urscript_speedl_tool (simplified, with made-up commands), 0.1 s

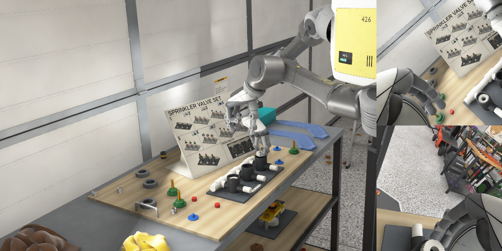R 246 641 1613, 0 100 0, 39 0 -92, 30, tips 14 26 134, 26 72 136, 7 72 135, -11 47 60. L 143 430 1273, 0 100 0, 64 0 -77, 54, tips 13 -16 134, 26 -85 136, 7 -86 135, -11 -43 71. Base. Camera 741, -2 30 95, 100 7 0

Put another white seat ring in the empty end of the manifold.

right: speedl(in_tool([-0.005, 0.002, 0.029, 0.04, -0.04, 0.01]), a=5)
right: rq_move(218)
right: set_thumb([0.000, 0.000, 0.000])
right: set_index([0.000, 0.000, 0.000])
right: set_middle([0.000, 0.000, 0.000])
right: set_ring([0.000, 0.000, 0.000])
left: speedl(in_tool([0.000, 0.000, 0.000, 0.00, 0.00, 0.00]), a=5)
left: rq_move(124)
left: set_thumb([0.000, 0.000, 0.000])
left: set_index([0.000, 0.000, 0.000])
left: set_middle([0.000, 0.000, 0.000])
left: set_ring([0.000, 0.000, 0.000])
set_base([0.000, 0.000, 0.00])
